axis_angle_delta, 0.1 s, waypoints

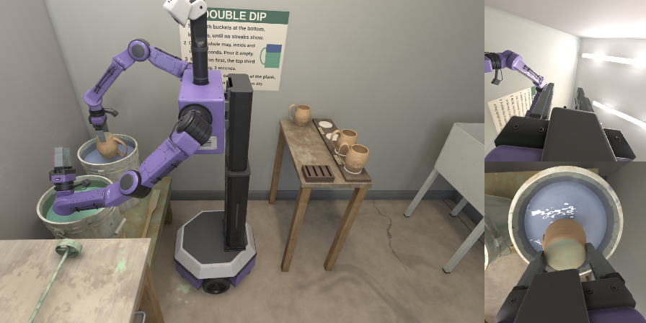R 579 -217 850, 0 0 -100, 10 -99 0, 79. L 595 142 998, 4 -59 80, -6 80 60, 44. Base. Camera 13 1076 1629, -11 -79 -60, -99 10 5

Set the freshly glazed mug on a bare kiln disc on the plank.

right position: 0.0 -0.1 9.2; rotation: 0.42 -0.91 -0.04 0.3; gripper: 6.9
left position: -0.1 -0.6 0.1; rotation: -0.66 0.33 -0.68 0.5
base: 0.0 0.0 0.0
